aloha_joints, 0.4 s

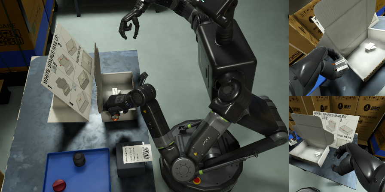R joints 15 70 22 127 -88 74 -134, 413 -286 961, 0 58 -82, 100 0 0, 29, tips 15 25 124, 24 69 125, 6 69 125, -10 40 66, -21 39 60. L joints 56 33 -32 123 47 -94 40, 497 116 886, 3 -19 -98, -95 29 -9, 43, tips 15 -18 124, 24 -76 125, 6 -77 125, -10 -43 56, -22 -42 51. Torso joints 179. Base. Camera 467 879 1852, -7 -65 -76, -99 10 0
[0.982, 0.584, -0.551, 2.145, 0.825, -1.633, 0.693, 0.45, 0.015, -0.018, 0.124, 0.024, -0.076, 0.125, 0.006, -0.077, 0.125, -0.010, -0.043, 0.056, -0.022, -0.042, 0.051, 0.257, 1.229, 0.378, 2.216, -1.532, 1.286, -2.333, 0.31, 0.015, 0.025, 0.124, 0.024, 0.069, 0.125, 0.006, 0.069, 0.125, -0.010, 0.040, 0.066, -0.021, 0.039, 0.060, 0.179, 0.000, 0.000, 0.000]

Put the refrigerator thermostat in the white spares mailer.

[1.058, 0.389, -0.697, 2.058, 0.791, -1.615, 0.653, 0.30, 0.016, -0.035, 0.121, 0.023, -0.068, 0.124, 0.006, -0.069, 0.123, -0.010, -0.043, 0.055, -0.021, -0.042, 0.051, 0.257, 1.229, 0.378, 2.216, -1.532, 1.286, -2.333, 0.31, 0.015, 0.025, 0.124, 0.024, 0.069, 0.125, 0.006, 0.069, 0.125, -0.010, 0.040, 0.066, -0.021, 0.039, 0.060, 0.179, 0.000, 0.000, 0.000]
